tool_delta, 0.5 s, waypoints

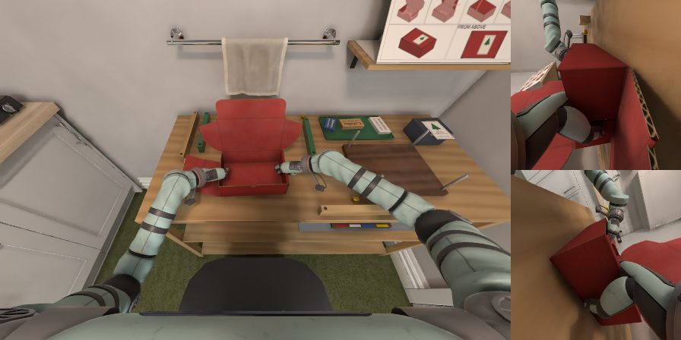R 106 566 386, -20 92 35, -97 -23 6, 5, tips 11 27 104, 17 42 104, 4 46 104. L -130 553 388, 4 70 72, -98 18 -12, 0, tips 8 -33 103, 15 -42 104, 5 -44 107. Base. Head 0 50. Camera 584, 0 81 58, 100 0 0

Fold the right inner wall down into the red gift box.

R500498503508514496496t507536481i499478487m500490495 L493500498500506501503t500503500i501496500m501496500 B499499500
